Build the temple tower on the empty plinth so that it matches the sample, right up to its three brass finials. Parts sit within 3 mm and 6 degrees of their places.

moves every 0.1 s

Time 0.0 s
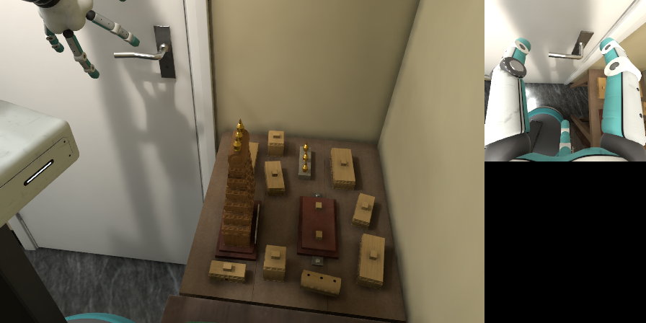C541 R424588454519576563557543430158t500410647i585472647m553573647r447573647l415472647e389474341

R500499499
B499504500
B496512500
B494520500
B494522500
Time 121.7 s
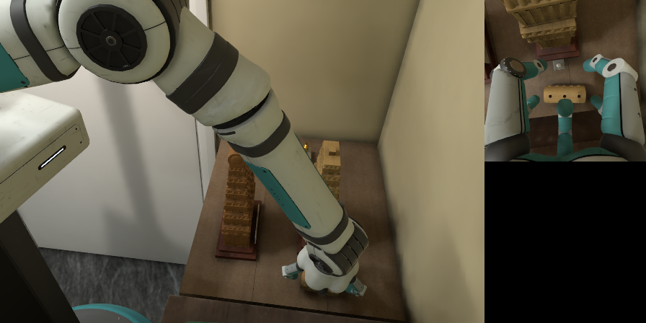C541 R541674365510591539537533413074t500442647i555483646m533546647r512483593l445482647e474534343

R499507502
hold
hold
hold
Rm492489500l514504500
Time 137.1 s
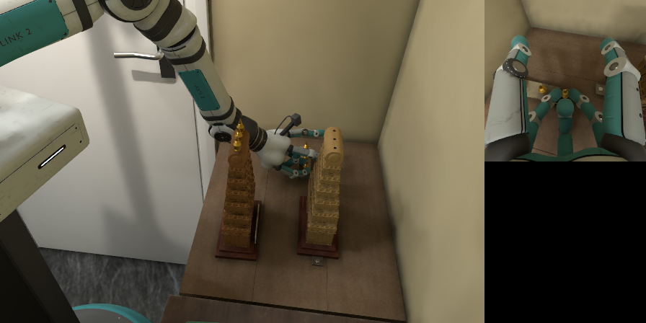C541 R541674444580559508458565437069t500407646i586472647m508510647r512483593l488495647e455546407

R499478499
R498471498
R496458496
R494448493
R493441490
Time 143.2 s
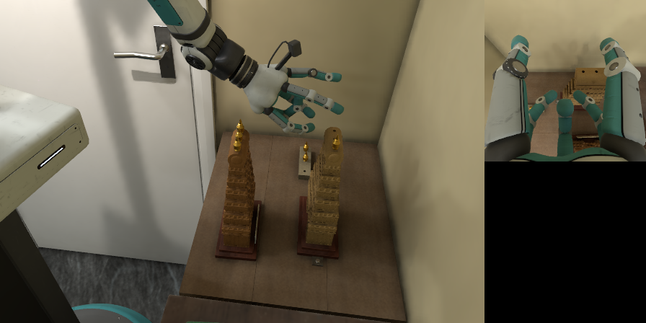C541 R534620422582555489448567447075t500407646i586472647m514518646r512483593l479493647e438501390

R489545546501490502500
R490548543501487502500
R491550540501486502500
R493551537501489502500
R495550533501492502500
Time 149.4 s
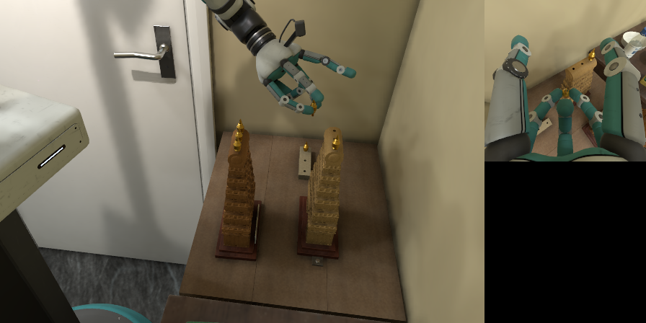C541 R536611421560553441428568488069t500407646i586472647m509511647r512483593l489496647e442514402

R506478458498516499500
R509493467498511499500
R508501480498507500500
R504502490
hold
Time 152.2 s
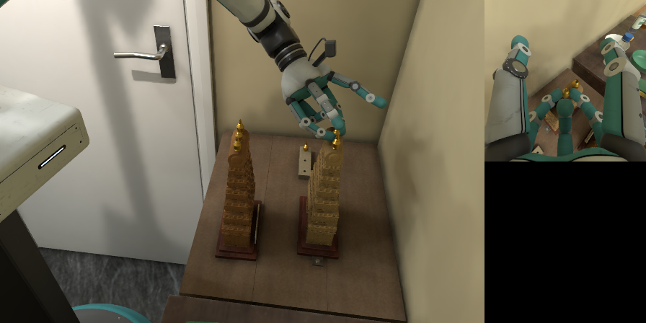C541 R544613403550554432425566497069t500407646i586472647m509511647r512483593l489496647e450517395

hold
hold
Rm505506500l493498500
hold
Rm504506500l493498500
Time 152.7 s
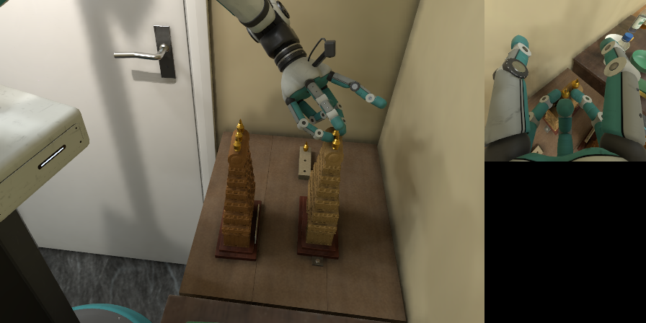C541 R544613403550554432425566497073t500407646i586472647m512515647r512483593l484494646e450517395

Rm504506501l492497501
Rm501503500l495499501
hold
Rm499500499l499500500
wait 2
R499496499
R499491500
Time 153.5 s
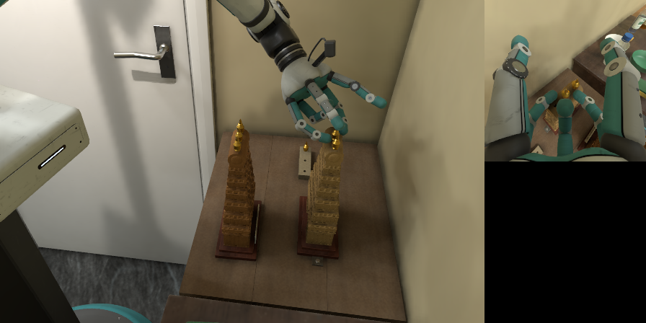C541 R544613403550554432425566497075t500407646i586472647m513518647r512483593l479493647e450517395

R498482503500498500500
R498477510501495500500
R496490527501489500500
R493510542501484500500
R491527548501479500500
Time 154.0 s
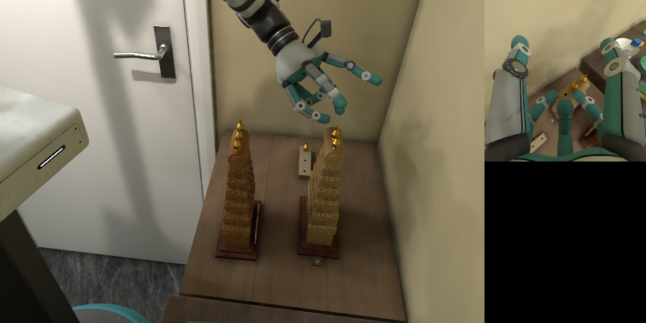C541 R543609414559554440426566486075t500407646i586472647m513518647r512483593l479493647e445513397

R491534546502476500500
R490539542502474501500
R489541540502473501500
R488542539503473501500
R488542538503473501500
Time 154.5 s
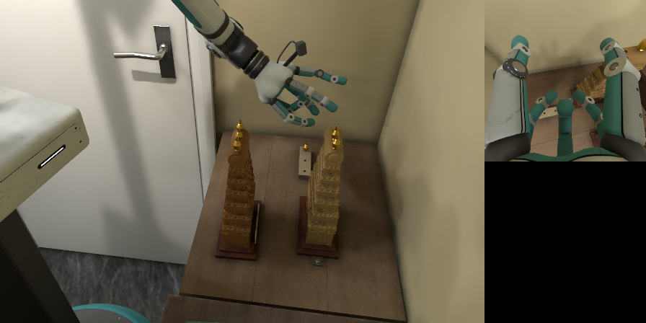C541 R539630438578556474438565456075t500407646i586472647m513518647r512483593l478493647e443518404

R488543536502475501500
R487544535502477501500
R487544535502481501500
R488541532501486501500
R490534526501492501500
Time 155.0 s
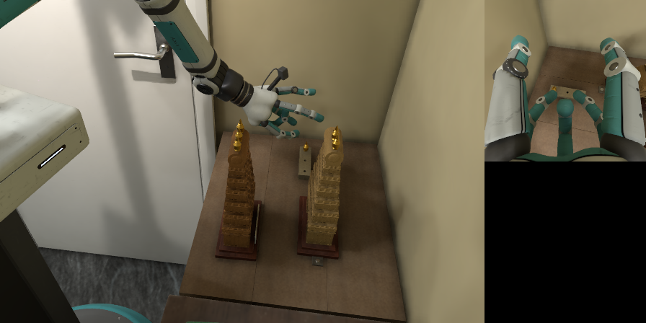C541 R533653458581558505457565438075t500407646i586472647m513518647r512483593l478493647e444532411

R493526519
R496516511501499500500
R499507504
R500501501
hold
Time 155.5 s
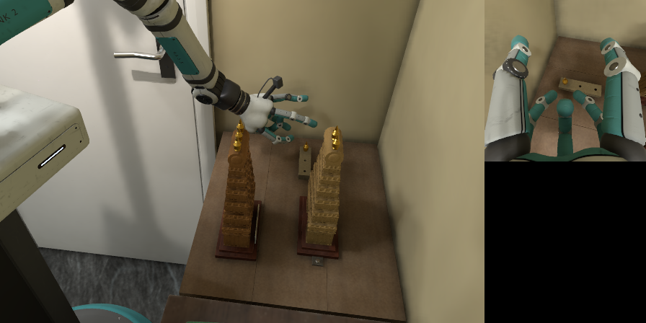C541 R531661464581559508458566437075t500407646i586472647m513518647r512483593l478493647e444540414

hold
R499499499
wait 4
R506505500
R514512500
R521520500
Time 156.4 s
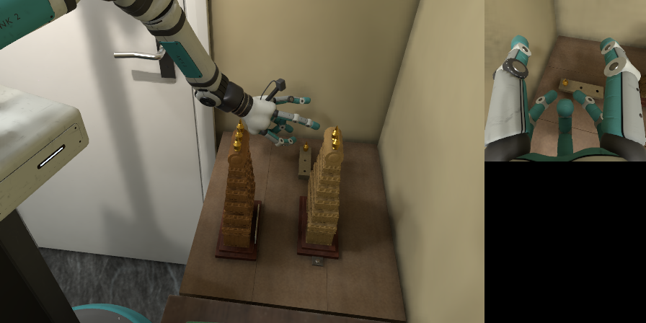C541 R534664465581559508458566437075t500407646i586472647m513518647r512483593l478493647e446544414

R525523501
R520522501
R513518500
R506511499
R503505500
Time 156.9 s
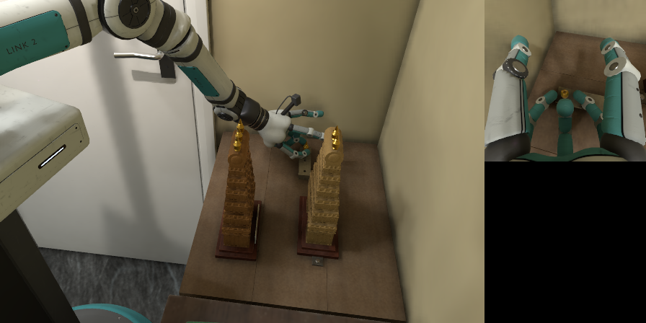C541 R543675465581559508458566437075t500407646i586472647m513518647r512483593l478493647e450558413

R500501500
hold
hold
hold
Rm495494500l507502500
hold
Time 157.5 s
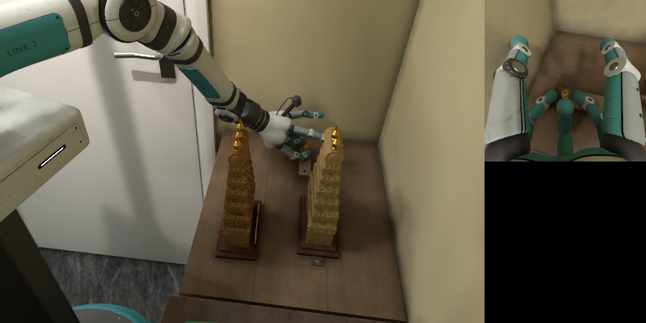C541 R544675465581559508458566437074t500407646i586472647m513517647r512483593l479493647e450558413

Rm495494500l507502500
Rm497495500l506502500
Rm498497500
Rl504501500
Rm497496498l505502498
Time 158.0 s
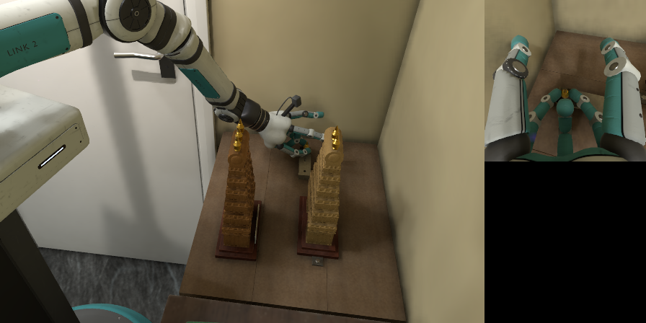C541 R544675465581559508458566437070t500407646i586472647m509511648r512483593l486495648e450558413

Rm496495497l507503496
Rm494494496l508504495
Rm493493495l508505495
Rm492492494l507506495
Rm491491493
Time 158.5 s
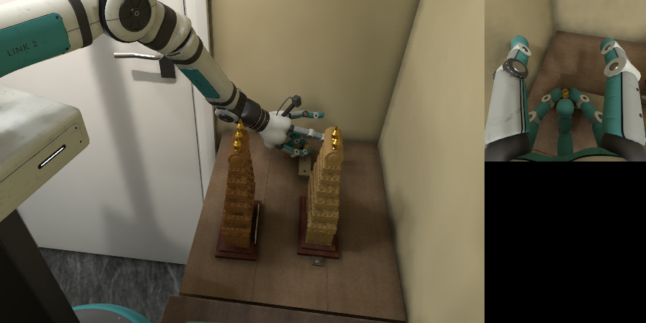C541 R544675465581559508458566437069t500407646i586472647m508511647r512483593l488495647e450558413

hold
R499497499
R499494499
R499489499
R500484499
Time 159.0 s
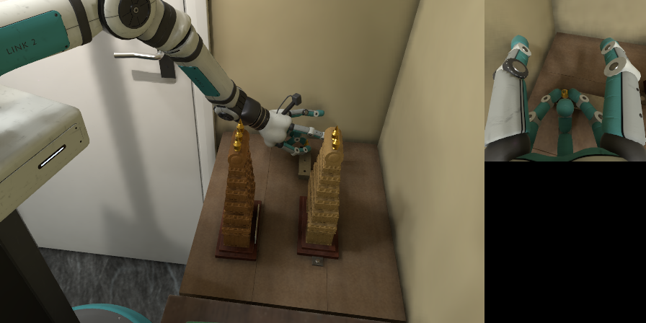C541 R544673465581559508459566437068t500407646i586472647m508510647r512483593l487496647e450556413

R501477497500502500500
R504468494500506500500
R507456487499512499500
R509446479499519499500
R507443472499524499500
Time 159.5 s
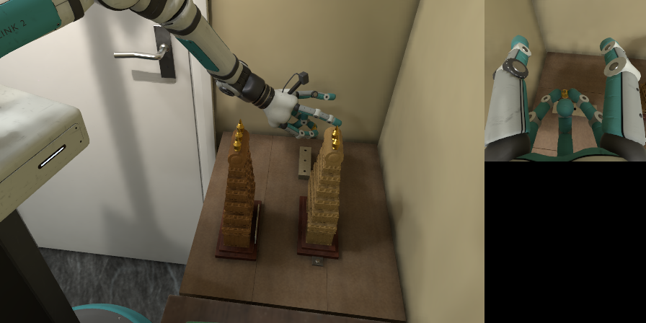C541 R547654460581558494449566445068t500407646i586472647m508510647r512483593l487496647e449543412

R505445466499527499500
R502448461498529499500
R499449457498530500500
R495452455498529500500
R492454453498528500500
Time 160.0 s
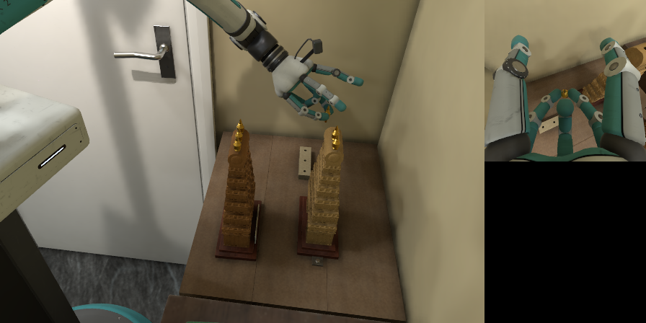C541 R548627438569557455429566475068t500407646i586472647m508509647r512483593l487496647e447530407

R489457453498526500500
R487461455499522500500
R487469462499515500500
R489477471499509500500
R493487482
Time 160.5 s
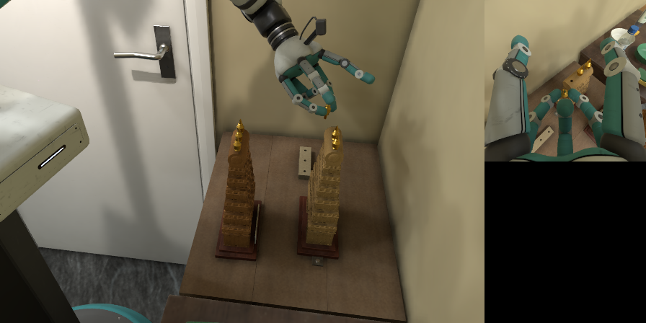C541 R542609417551556434425566498068t500407646i586472647m508509647r512483593l487496647e447518400

R496494490499502500500
R497497496
R498498498
hold
hold
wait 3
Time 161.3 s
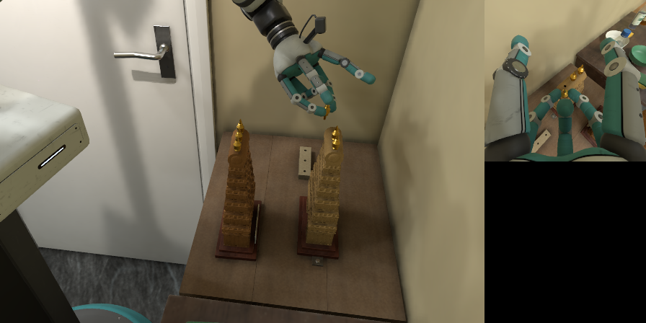C541 R541608415549555433425566499068t500407646i586472647m508509647r512483593l487496647e446517399

R502500494503500497500
R505500488505500495500
R506500486506500494500
R505501488505500495500
R504501492503500497500
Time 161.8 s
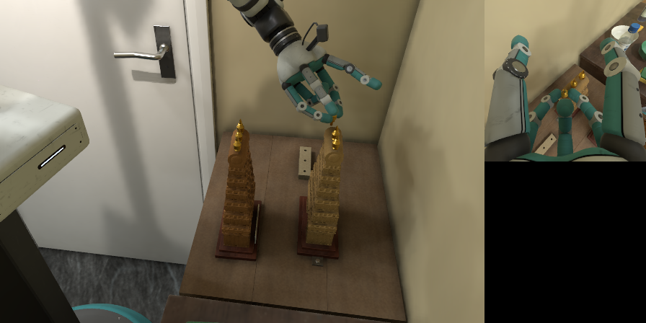C541 R544609410554556437430571504068t500407646i586472647m508509647r512483593l487496647e447513396

R503500495502500498500
R501501497
R499501498
R499501498
R499501499
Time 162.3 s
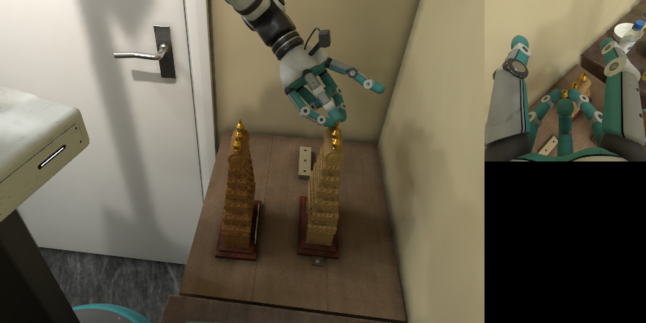C541 R545610409554557438431572505068t500407646i586472647m508509647r512483593l487496647e447513395

R499503499
R498504500
R498505499
R498506499
R499504499
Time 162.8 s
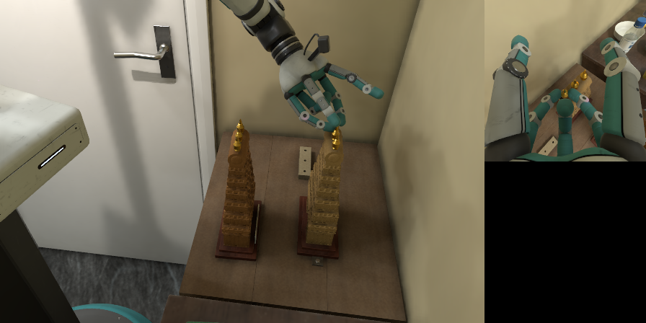C541 R545613409555557438431572505068t500407646i586472647m508509647r512483593l486496647e448515396

hold
hold
hold
Rm504506500l493498500
hold
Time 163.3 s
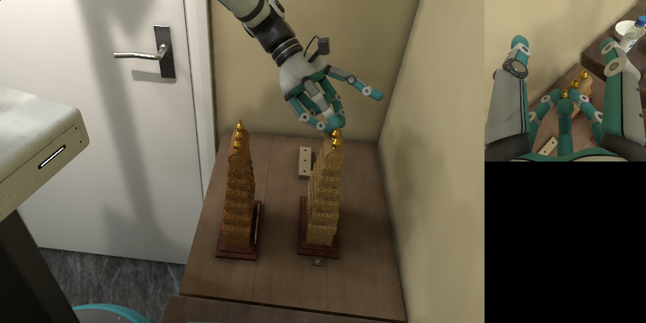C541 R545613409554557438431572505068t500407646i586472647m508510646r512483593l486496647e448515396

Rm505506500l493498500
Rm505506500l493497501
Rm503505500l497499500
Rl499499500
Rm500501501l501500499
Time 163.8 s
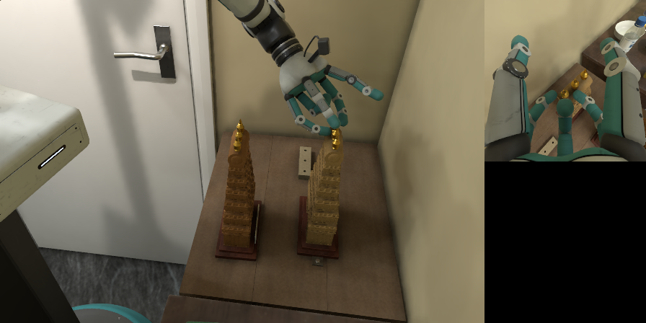C541 R545613409554557438431572505075t500407646i586472647m514518647r512483593l479493647e448515396

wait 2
R498496499
R498493499
R497485500
R493478501
R480473507
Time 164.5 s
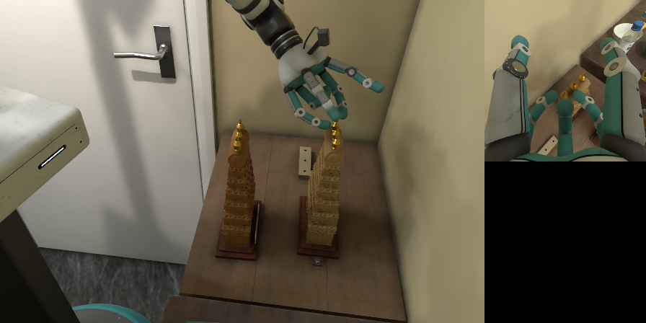C541 R544608409555557438431572505075t500407646i586472647m513518647r512483593l479493647e446512395

R466473515
R457477522
R456483525
R464488523
R473491518
